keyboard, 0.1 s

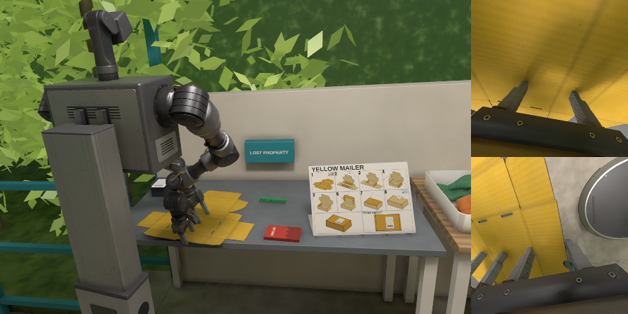R -266 818 1371, 12 95 30, -34 33 -88, 60. L -221 827 1555, 37 92 -14, 36 0 93, 79. Base. Camera 1624, -2 33 95, 100 8 0

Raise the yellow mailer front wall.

R> d2 r4 w3
